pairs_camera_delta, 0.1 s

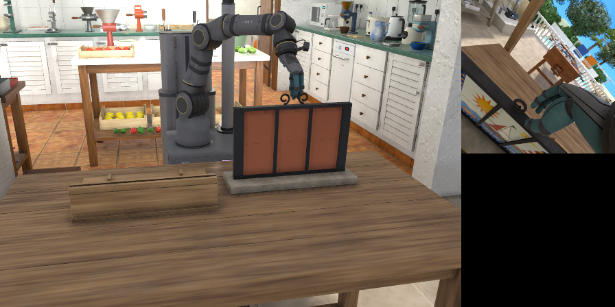R 185 -172 1235, 0 94 35, 19 35 -92, 20, tips 13 23 104, 20 55 106, 6 55 105. Base. Camera 1339, 1 -93 -36

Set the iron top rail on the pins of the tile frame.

position x=-4 y=-42 z=+2 rotation rx=-5.5 ry=+0.3 rz=-1.0 grip=+22 thumb thumb_x=+0 thumb_y=-13 thumb_z=+0 index index_x=+0 index_y=+14 index_z=+0 middle middle_x=+0 middle_y=+13 middle_z=+0 | base forward=+0 left=+0 turn_left=+0.0
